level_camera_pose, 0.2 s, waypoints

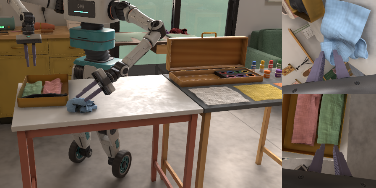R -601 495 1768, 9 96 -26, -98 4 -21, 24. L -264 556 1415, -69 42 -59, 54 84 -3, 24. Base. Camera 618, 1 35 94, 100 -3 0
R350624692509596474402504479024 L434639604431542441554584497024 B500500500

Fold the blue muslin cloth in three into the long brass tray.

L432639604431542441554584497024
